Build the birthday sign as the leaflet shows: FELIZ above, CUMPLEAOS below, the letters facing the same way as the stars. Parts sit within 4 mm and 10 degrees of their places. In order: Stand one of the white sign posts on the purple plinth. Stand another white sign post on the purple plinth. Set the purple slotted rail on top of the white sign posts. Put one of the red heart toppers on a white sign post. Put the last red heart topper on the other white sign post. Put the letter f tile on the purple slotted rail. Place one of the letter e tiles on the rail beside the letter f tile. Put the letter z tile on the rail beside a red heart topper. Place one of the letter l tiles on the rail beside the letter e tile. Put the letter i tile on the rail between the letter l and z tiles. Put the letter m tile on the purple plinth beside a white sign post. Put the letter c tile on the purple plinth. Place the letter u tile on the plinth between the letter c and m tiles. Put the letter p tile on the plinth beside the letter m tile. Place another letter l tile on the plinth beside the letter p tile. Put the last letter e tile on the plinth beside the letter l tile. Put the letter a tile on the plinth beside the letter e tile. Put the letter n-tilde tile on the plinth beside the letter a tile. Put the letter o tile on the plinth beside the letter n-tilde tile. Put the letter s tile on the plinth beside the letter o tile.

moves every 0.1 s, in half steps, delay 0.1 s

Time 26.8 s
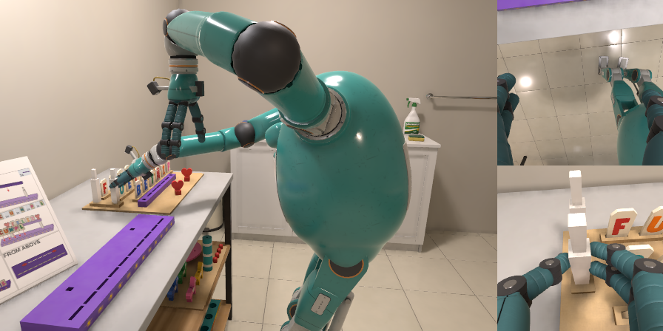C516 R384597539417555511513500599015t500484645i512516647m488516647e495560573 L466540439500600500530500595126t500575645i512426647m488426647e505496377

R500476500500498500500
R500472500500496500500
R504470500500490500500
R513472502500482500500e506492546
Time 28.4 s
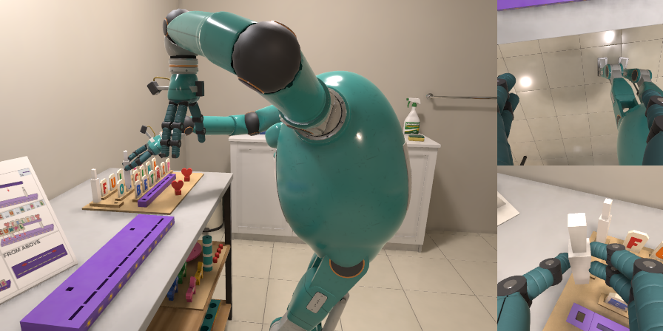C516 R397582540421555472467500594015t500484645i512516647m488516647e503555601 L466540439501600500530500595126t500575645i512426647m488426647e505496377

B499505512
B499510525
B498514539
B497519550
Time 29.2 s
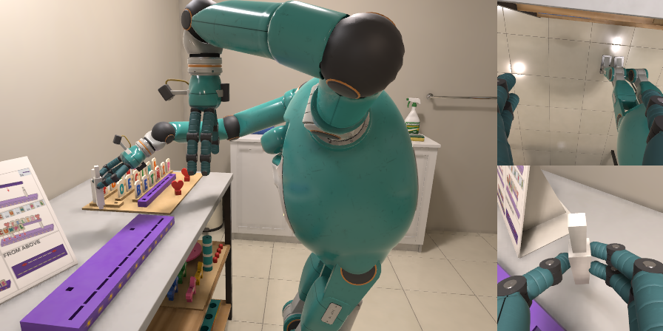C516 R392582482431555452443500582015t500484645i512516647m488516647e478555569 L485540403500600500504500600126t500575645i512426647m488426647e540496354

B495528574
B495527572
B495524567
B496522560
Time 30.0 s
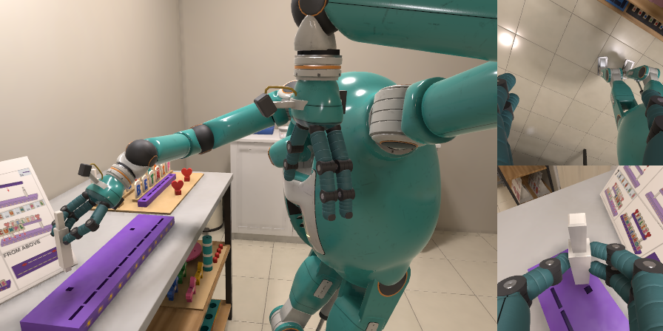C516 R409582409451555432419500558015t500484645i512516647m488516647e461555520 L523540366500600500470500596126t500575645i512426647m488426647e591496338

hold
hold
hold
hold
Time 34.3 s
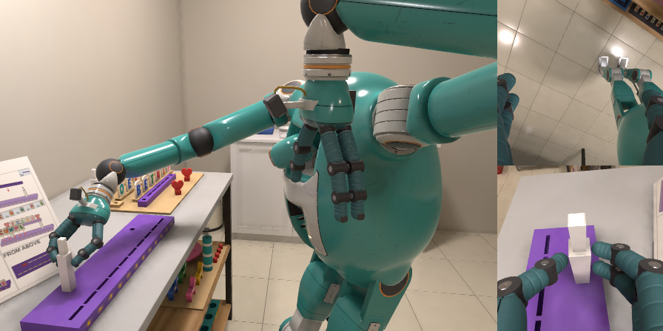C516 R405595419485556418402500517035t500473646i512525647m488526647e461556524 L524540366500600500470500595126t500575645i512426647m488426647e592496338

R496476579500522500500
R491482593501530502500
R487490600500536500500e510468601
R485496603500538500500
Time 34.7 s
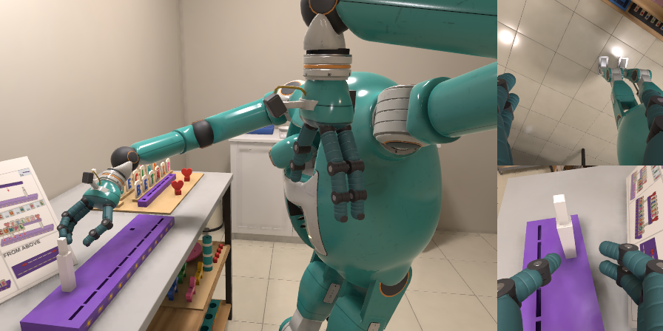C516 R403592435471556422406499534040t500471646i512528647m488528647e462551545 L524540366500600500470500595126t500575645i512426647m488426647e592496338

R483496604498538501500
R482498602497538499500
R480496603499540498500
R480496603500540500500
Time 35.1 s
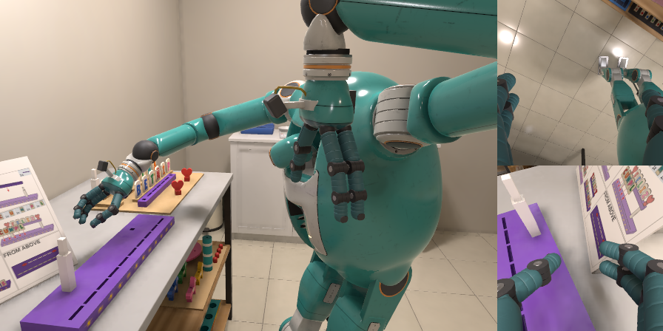C516 R399591458451555433419500559040t500471646i512528647m488528647e468551562 L524540366500600500470500595126t500575645i512426647m488426647e592496338

R480498603501538502500
R480498603500538500500
R482496602498540501500
R482498602498540501500e532506540
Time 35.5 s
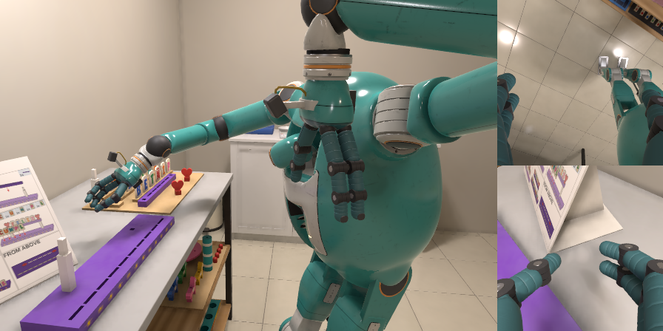C516 R395590480433555450439500580040t500471646i512528647m488528647e477555573 L524540366500600500470500595126t500575645i512426647m488426647e592496338

R482498602500538500500
R481496601500538500500
R481496601501538502500
R482498602501538502500e523498522
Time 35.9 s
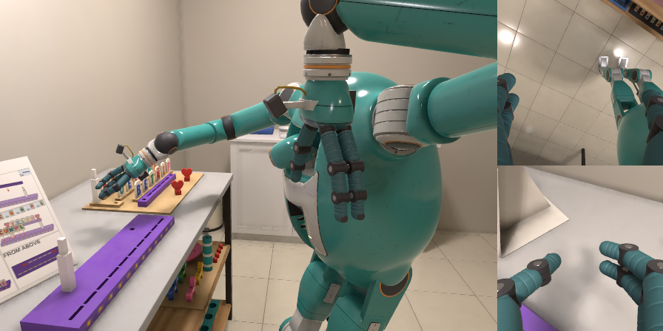C516 R390589503422555470464500593040t500471646i512528647m488528647e483555580 L524540366500600500470500595126t500575645i512426647m488426647e592496338

R480498603500540500500e517494520
R478498600500540500500e517510511
R476504596500538500500e517524502
R470504588500536500500e510534490
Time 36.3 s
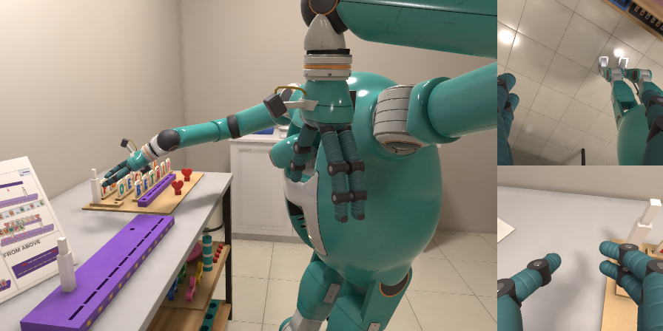C516 R386589525416554494493500600040t500471646i512528647m488528647e487557583 L524540366501600500470500595126t500575645i512426647m488426647e592496338

R465512575500532500500e502540478
R465522546500520500500
R469518519501510502500
R483510502
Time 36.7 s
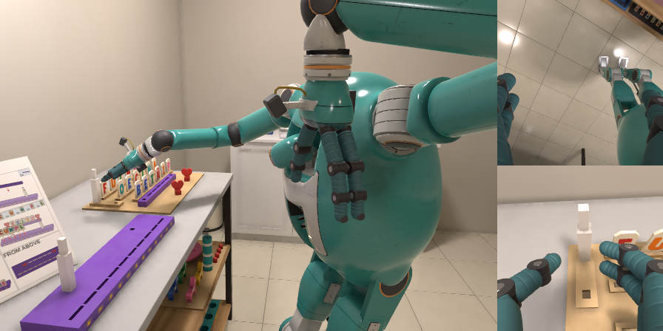C516 R378592539417554509511500599040t500471646i512528647m488528647e486563578 L524540366500600500470500595126t500575645i512426647m488426647e592496338

R496504500
hold
hold
R488508502
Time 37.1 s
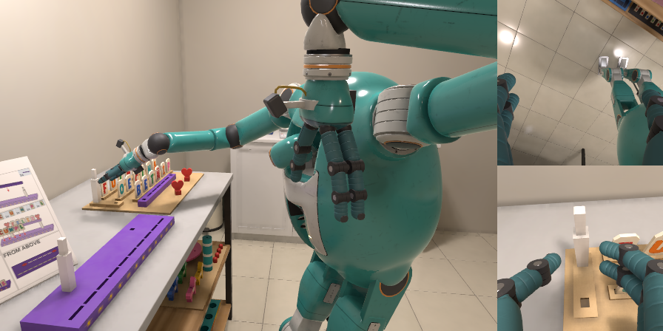C516 R377593540416554510512500599040t500471646i512528647m488528647e486563577 L524540366500600500470500595126t500575645i512426647m488426647e592496338

R478514505
R471520504
R466520504
R471520504499498498500
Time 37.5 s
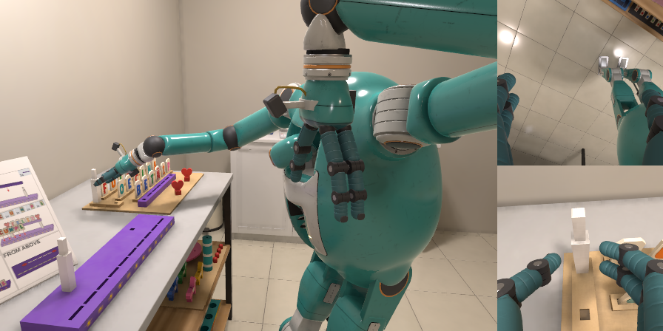C516 R371597541416554510512500599040t500471646i512528647m488528647e483565573 L524540366500600500470500595126t500575645i512426647m488426647e592496338

R477514503
R488508502500500500500
hold
hold
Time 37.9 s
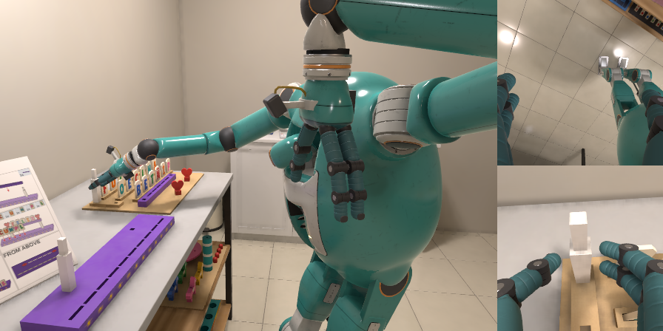C516 R367599541417554510512500599040t500471646i512528647m488528647e482565571 L524540366500600500470500595126t500575645i512426647m488426647e592496338

R496502502t500504500i500496500m500495500
R494504501t500505500i500495500
R496504500t500505500i500495500m500495500
Rt500505500i500495500m500495500
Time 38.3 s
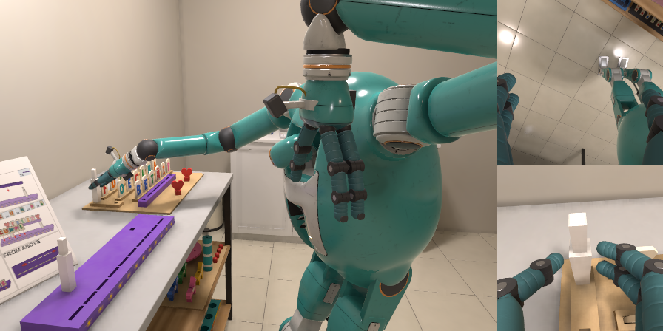C516 R367599541417554510512500599031t500476646i512524647m488524647e481565571 L524540366500600500470500595126t500575645i512426647m488426647e592496338

Rt500505500i500495500m500495500
Rt500505500i500495500m500495500
Rt500505500i500495500m500495500
Rt500505500i500495500m500495500
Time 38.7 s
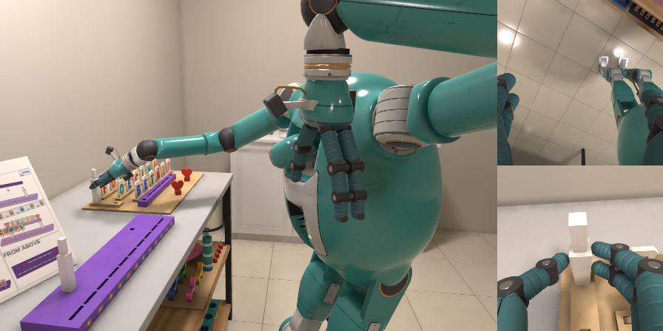C516 R367599541417554510512500599019t500481646i512518647m488518647e481565571 L524540366500600500470500595126t500575645i512426647m488426647e592496338

Rt500505500i500495500m500495500
Rt500502499i500499499m500499499
R500496500t500505497i500497498m500496498
R500492500t500509496i500494497m500493497
R500486500t500511496i500492497m500491497
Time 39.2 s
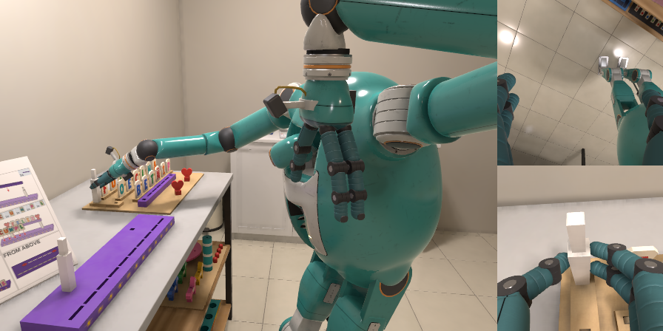C516 R367599541417554510512500599016t500483645i512517646m488517647e481565571 L524540366500600500470500595126t500575645i512426647m488426647e592496338

R500484500
R500478500
R499474498e495482507
R503470496500494500500
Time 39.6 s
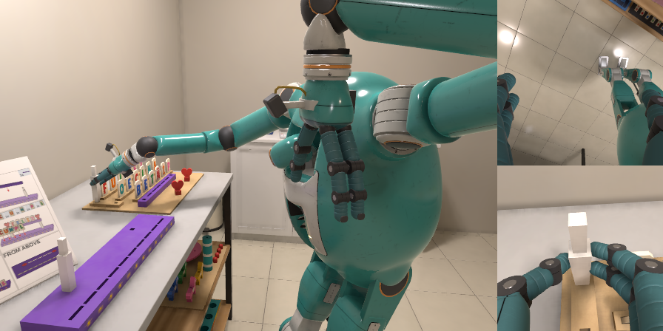C516 R367595541417554510512500599015t500484645i512516646m488516646e481562572 L524540366500600500470500595126t500575645i512426647m488426647e592496338

R510470490500488500500
R524476476500478500500
R533480464500468500500
R538486460500462500500
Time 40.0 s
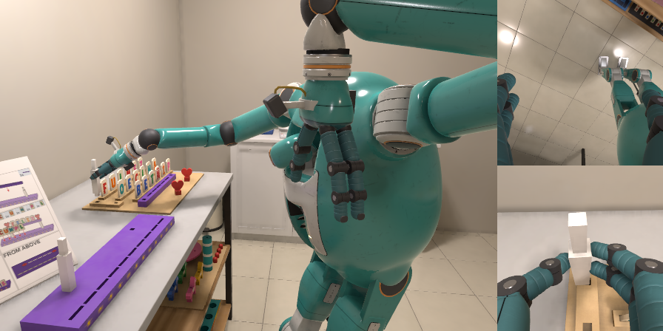C516 R370589537416554500500500600015t500484645i512516646m488516646e483558578 L524540366500600500470500595126t500575645i512426647m488426647e592496338

R538488457500462500500
R538492457500462500500e517466532
R540494456500462500500e513462529
R540494456500462500500e510462524
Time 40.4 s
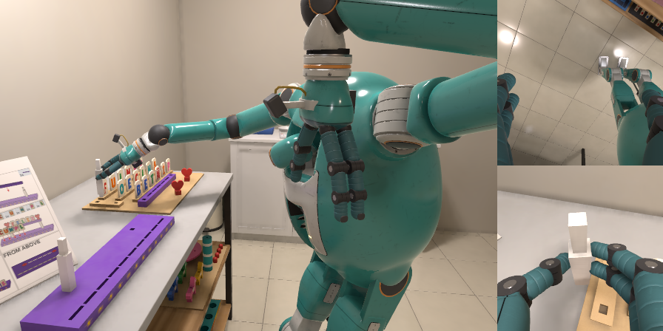C516 R379587528419554477472499596015t500484645i512516646m488516646e487552585 L524540366500600500470500595126t500575645i512426647m488426647e592496338

R539496454499464498500e506462520
R537494455499462498500
R539498454499462498500
R539492454500462500500
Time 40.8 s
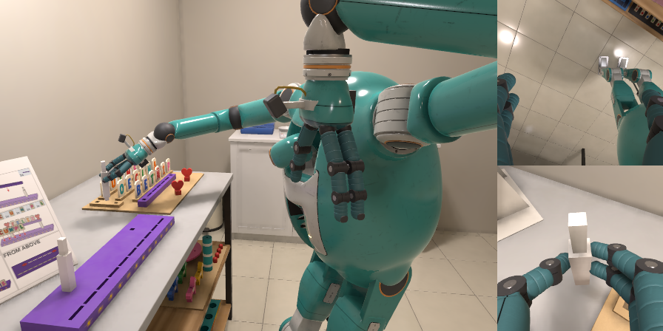C516 R388586517429555456447500585015t500484645i512516646m488516646e488544589 L524540366501600500470500595126t500575645i512426647m488426647e592496338

R539494454500462500500
R537494455500462500500
R537494455500462500500
R541494453499462498500
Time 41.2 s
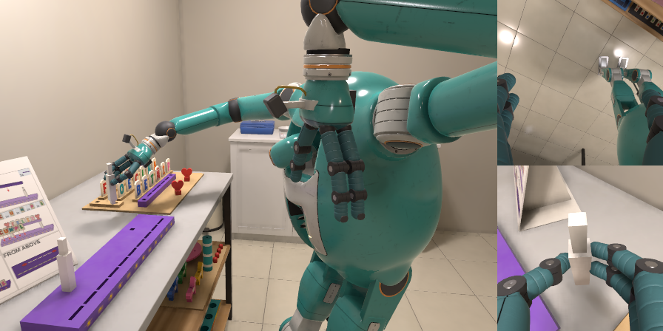C516 R396585508443555438426499567015t500484645i512516646m488516646e487540589 L524540366500600500470500595126t500575645i512426647m488426647e592496338

R541494453499462498500
R541494453498460501500
R539498454498460501500
R537502455500462500500
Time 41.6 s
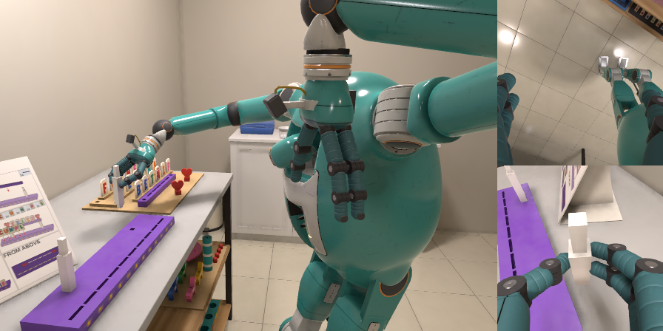C516 R406584497463554425410500544015t500484645i512516646m488516646e486546586 L524540366500600500470500595126t500575645i512426647m488426647e592496338

R537506455500464500500
R531518461500466500500
R524532469500470500500
R513538482500482500500
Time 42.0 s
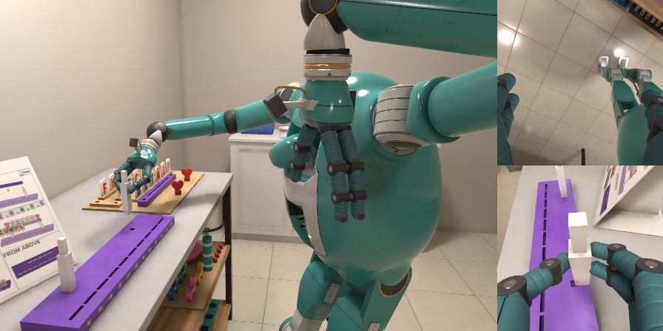C516 R414587488486554417401500517015t500484645i512516646m488516646e483553580 L524540366500600500470500595126t500575645i512426647m488426647e592496338

R504534495
R501522502
hold
hold
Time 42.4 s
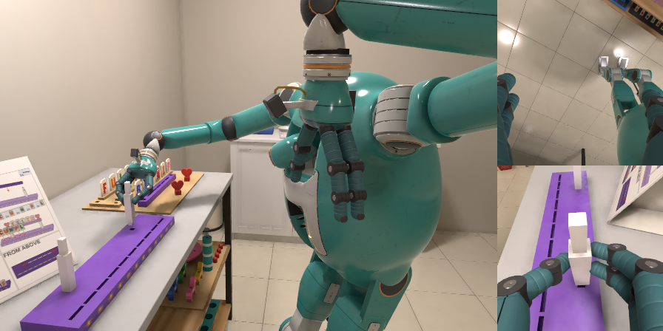C516 R415592487488554417401500514015t500484645i512516646m488516646e483556578 L524540366500600500470500595126t500575645i512426647m488426647e592496338

hold
R502506499502502499500
R504512498
R504512498503502501500
R502508499
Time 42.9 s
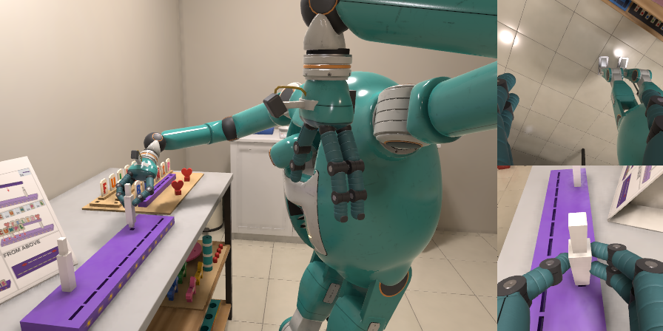C516 R415594487487555417401500515015t500484645i512516646m488516646e483556579 L524540366500600500470500595126t500575645i512426647m488426647e592496338

R498506501
R500510500
R500512500
R500512500
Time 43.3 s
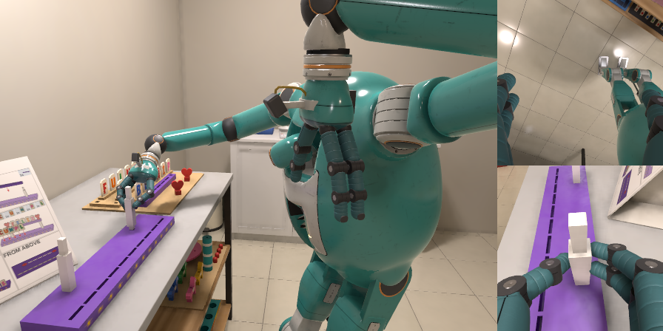C516 R415596487487555418401499516015t500484645i512516646m488516646e483557578 L524540366500600500470500595126t500575645i512426647m488426647e592496338

R500512500
R500512500e500500500
R500508500
hold
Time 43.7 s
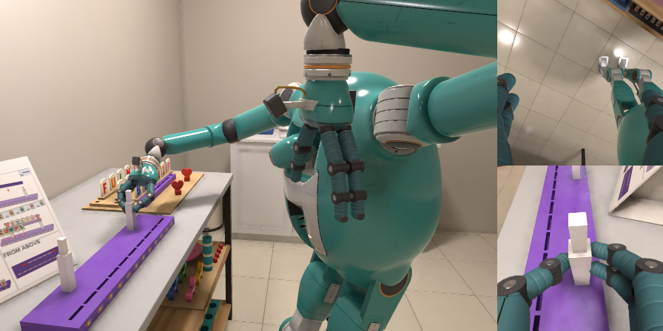C516 R415598487486555418401499516015t500484645i512516646m488516646e483558578 L524540366500600500470500595126t500575645i512426647m488426647e592496338

hold
R500502500t500505498i500496499m500496499
R500500500t500499500i500499500m500499500
Rt500498500i500502500m500502500
Rt500498500i500503500m500503500
Rt500497500i500504500m500504500
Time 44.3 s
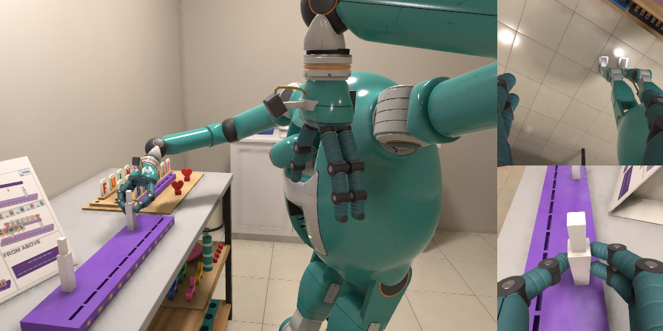C516 R415598487486556418401499516019t500482645i512518646m488518647e483558578 L524540366501600500470500595126t500575645i512426647m488426647e592496338

R501496502t500492500i500508500m500508500
R503488514t500488500i500511500m500512500
R503482528t500490500
R504480529500494500500i500506500m500506500
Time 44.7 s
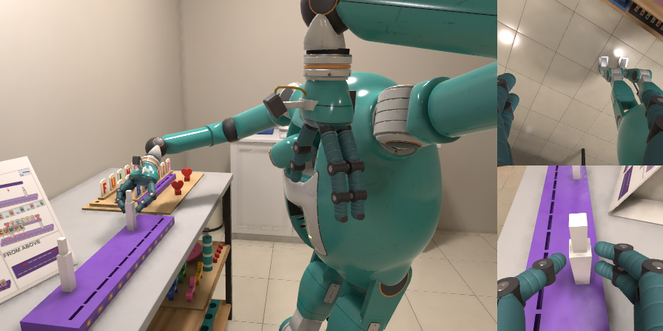C516 R415597489486556418401499516037t500472645i512527646m488527647e484556580 L524540366500600500470500595126t500575645i512426647m488426647e592496338

R504484525503488501500t500497500
R501486520507478501500
R499488516510468502500
R499492514510464502500
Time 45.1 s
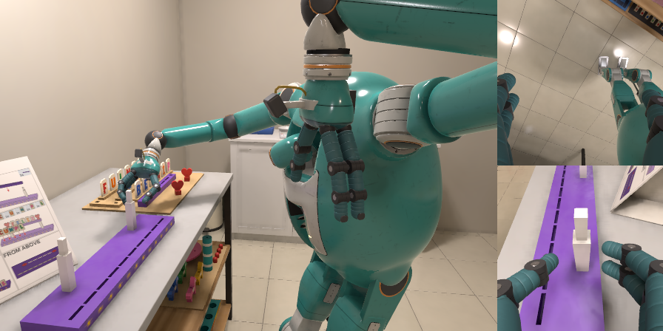C516 R416593494496558419400498504045t500468645i512531646m488531647e482554579 L524540366500600500470500595126t500575645i512426647m488426647e592496338

R499492514512464501500
R499492512512464501500
R499494512513464502500
R500496513513464502500
